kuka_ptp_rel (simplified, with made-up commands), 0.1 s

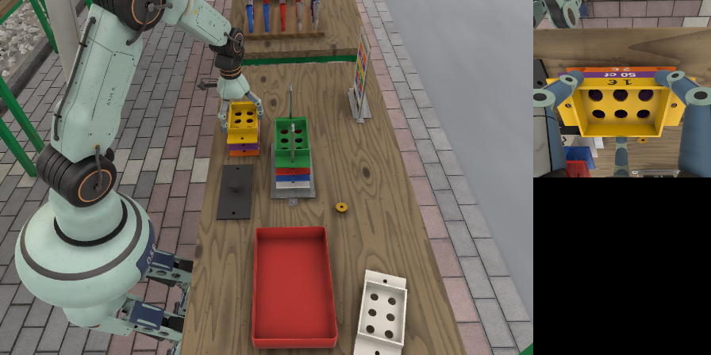R joints -54 23 106 -13 45 4, 262 386 75, 0 0 -100, 51 86 0, 110, tips 0 -63 148, 51 24 147, -61 34 146. Torso joints 157. Base. Camera 406 -568 823, -5 68 -73, 100 1 -5

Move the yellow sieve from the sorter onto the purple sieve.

PTP_REL {A1 -0.04, A2 -0.02, A3 -0.09, A4 0.02, A5 0.12, A6 0.00}
GRIP(94.9)
SET_thumb({thumb_x 0.0, thumb_y -3.3, thumb_z -0.5})
SET_index({index_x 6.8, index_y -0.1, index_z 0.0})
SET_middle({middle_x -9.5, middle_y 4.9, middle_z -0.4})
